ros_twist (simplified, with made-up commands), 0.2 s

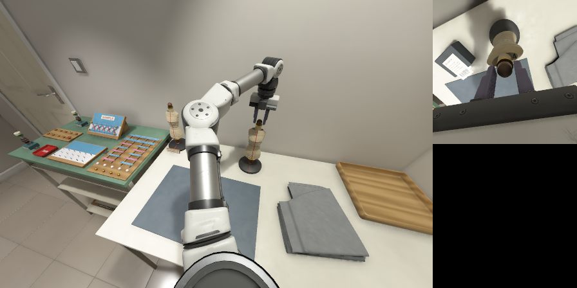R 859 -96 307, 0 0 -100, -25 -97 0, 32. Base. Head 9 40. Camera 254 13 657, 75 12 -65, 15 -99 0

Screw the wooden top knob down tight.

twist: {linear: {x: 0.000, y: 0.000, z: 0.000}, angular: {x: 0.00, y: 0.00, z: 1.95}}
gripper: {position: 0.032}
cmd_vel: {linear: {x: 0.000, y: 0.000}, angular: {z: 0.00}}
head: {pan: 0.00, tilt: 0.00}
